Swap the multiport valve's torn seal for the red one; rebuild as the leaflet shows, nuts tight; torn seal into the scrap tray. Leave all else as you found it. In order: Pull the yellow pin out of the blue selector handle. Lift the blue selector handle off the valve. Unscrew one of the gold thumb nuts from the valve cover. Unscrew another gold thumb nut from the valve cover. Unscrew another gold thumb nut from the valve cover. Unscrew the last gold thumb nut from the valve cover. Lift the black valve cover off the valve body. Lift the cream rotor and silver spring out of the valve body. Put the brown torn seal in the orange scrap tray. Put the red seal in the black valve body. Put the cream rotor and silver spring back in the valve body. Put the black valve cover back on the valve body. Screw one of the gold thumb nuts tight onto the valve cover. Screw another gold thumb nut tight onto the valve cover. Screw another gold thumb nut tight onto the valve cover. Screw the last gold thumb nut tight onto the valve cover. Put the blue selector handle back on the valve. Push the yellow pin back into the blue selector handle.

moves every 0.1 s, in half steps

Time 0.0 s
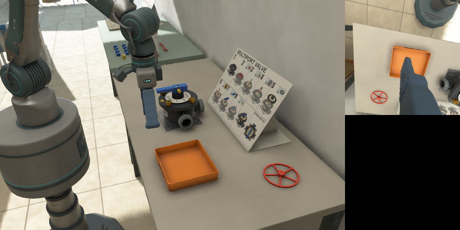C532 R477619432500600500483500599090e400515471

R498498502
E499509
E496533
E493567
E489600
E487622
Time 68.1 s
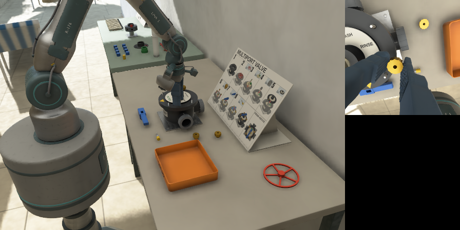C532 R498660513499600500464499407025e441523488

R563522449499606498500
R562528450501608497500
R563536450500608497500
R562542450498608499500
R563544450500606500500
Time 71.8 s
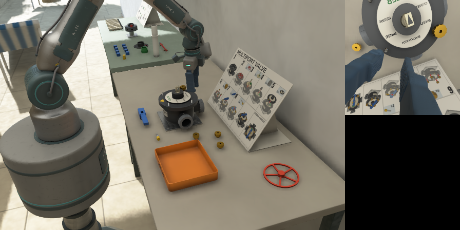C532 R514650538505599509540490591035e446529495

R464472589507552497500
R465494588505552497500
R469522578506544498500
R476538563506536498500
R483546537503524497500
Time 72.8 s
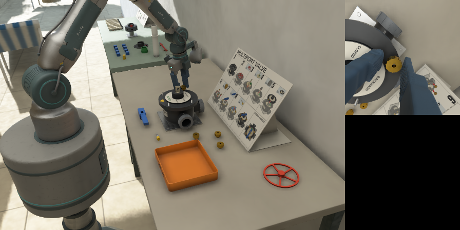C532 R506663560512599510574485566035e445534509

hold
hold
R496496495500500500494
R495498494500500500465
R496498495
R498498496
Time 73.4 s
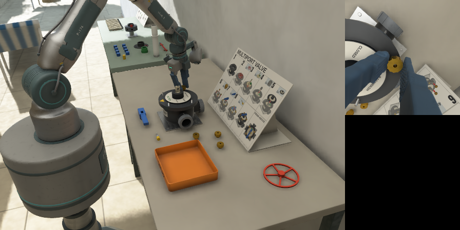C532 R506663560512599510574485566025e445534509

hold
R498498496500494500500
R496498499500458500500
R490498503500418500500
R487498502500396500500
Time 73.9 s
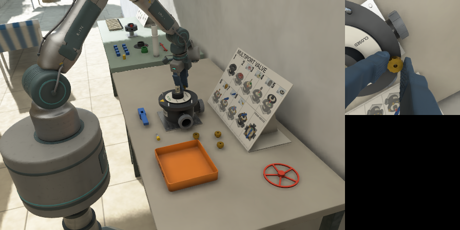C532 R505663561507599514543484589025e445534508

R486498500500388500500
R484498498498384501500
R485498495498382500500
R484498492500380500500
R486498490500380500510
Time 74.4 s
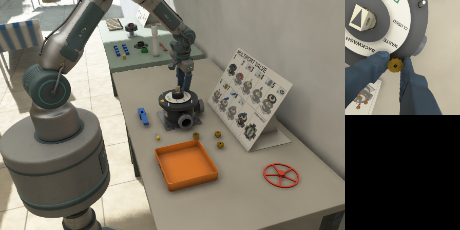C532 R501663560491599512441485579025e449537508

R489498490500410500504
R495498493500458500500
hold
hold
R494498487
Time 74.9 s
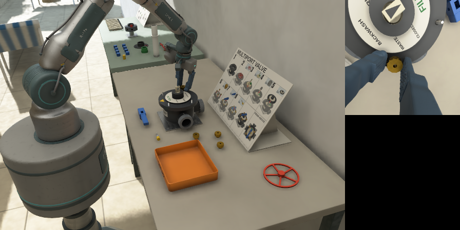C532 R500663559488599509421485559029e450538509

R490498469
R481498472
R475498492
R491498526
R520498557
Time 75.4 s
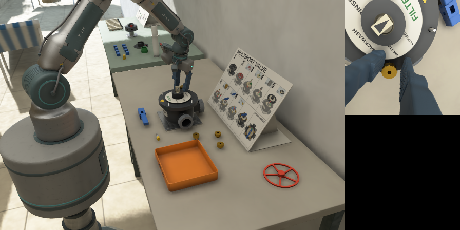C532 R498663559488599509421485559032e448536509

R537498550
R533500514
R508498472
R476494441
R460494444
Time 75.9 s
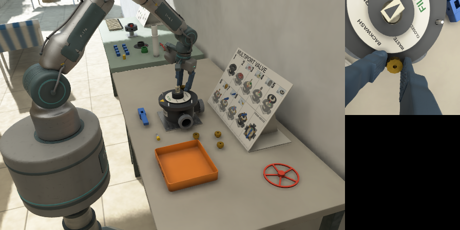C532 R499663558488599509421484559029e450538509

R463496479
R488498526
R520498557
R536500548
R533500514
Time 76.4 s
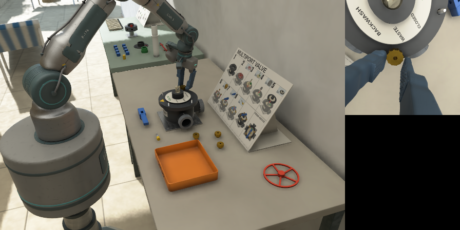C532 R502663563488599509421485559030e450540511

R506498474
R476496441
R460496444
R463496479
R490496525
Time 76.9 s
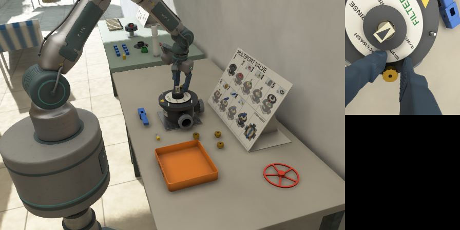C532 R496663557488599510421485559030e448536508

R520498557
R538500550
R533500514
R506498474
R476494441
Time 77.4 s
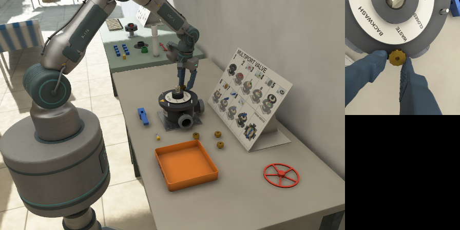C532 R501663561488599509421485559029e451540511

R460494444
R463496479
R487498525
R520500557
R538500550
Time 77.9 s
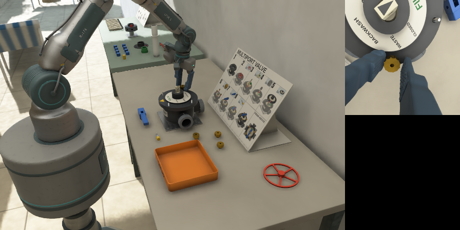C532 R499663560489599509421485560032e449538510

R534500515
R513496481
R493496464
R486496462
R496496474
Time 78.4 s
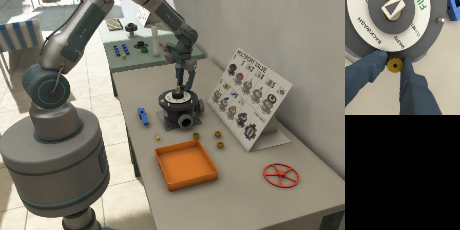C532 R500663560488599509421484559029e450539510

hold
hold
R497496479
R487496469
R476496481
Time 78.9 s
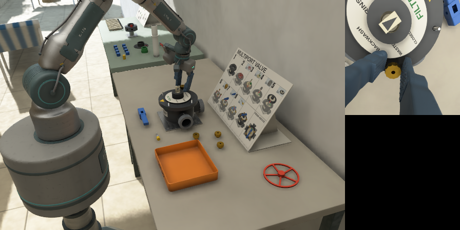C532 R498663557488599509421484559029e449537508

R475496505
R498496538
R526498552
R534500534
R524500498
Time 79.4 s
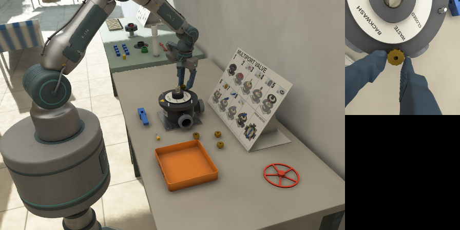C532 R502663563488599508421485559029e450540511

R496498461
R470496444
R462496462
R469496498
R491498523
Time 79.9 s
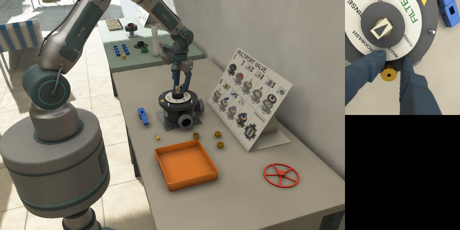C532 R496663557488599509421485559031e448536508

R512500526497500500500
R519500516490498488500
R514498501482498476470
R506496495486498480500
hold
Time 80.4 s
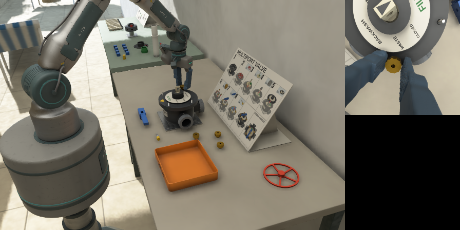C532 R500663559500600499420501560027e446537512

R502496496502500499500
hold
hold
R496496498500492500500
R494496495500452500500
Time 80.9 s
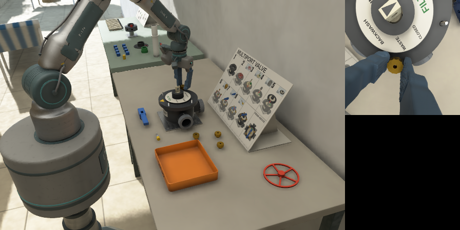C532 R501663559500600500416500554025e446537512

R493496490500410500500
R493496488500388500500
R496496487500384500500
R499496486500384500500
R502496486500384500500
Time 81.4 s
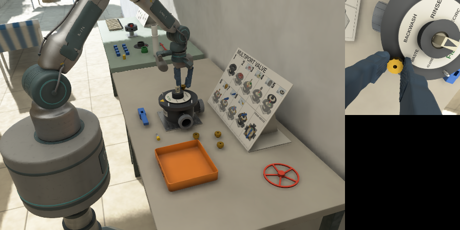C532 R500663556500600500410500457025e445536511

R504496489500384500500
R505496489500384500500
R507496493500384500500
R508498494500384500500
R507498497498384501500
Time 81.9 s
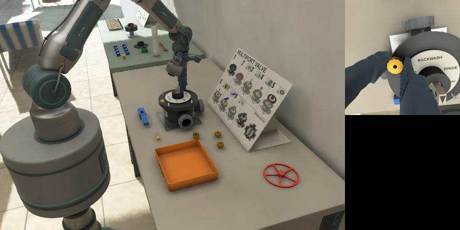C532 R503663554500600500495500400025e447536510

R508496499498390500500
R504494498500430500500
R499490498
hold
R497494497500498500500
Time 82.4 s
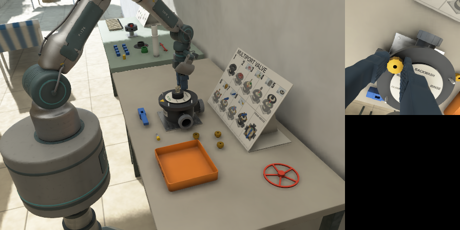C532 R504662555501600500535500406025e447536509

hold
hold
R496486499
R497472497500502500500
R502460488500510500500
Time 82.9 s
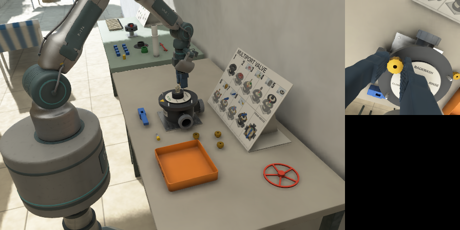C532 R504659554500600500535500406025e446535509

R510456474500520500500
R525468447500540500500
R536486423500562500500
R543500409502574500500
R545508405500578500500
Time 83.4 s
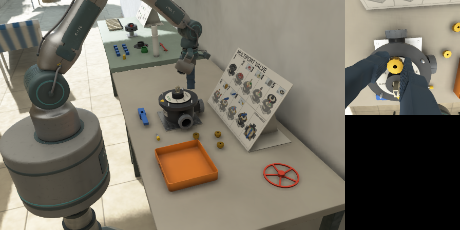C532 R513654537500600501485500401025e447531500

R543520405498578500500
R542536411498574500500
R535558424499564498500
R527576437499552498500
R522586448499542498500
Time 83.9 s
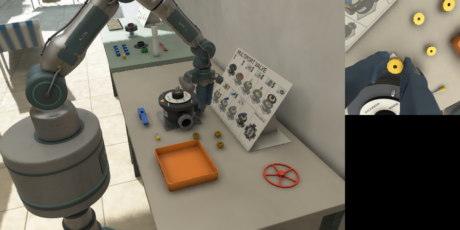C532 R523669517499600500432499427025e458537492

R519588455499536498500
R515578462500530497500
R511564472501522498500
R505548484501512498500
R502538494
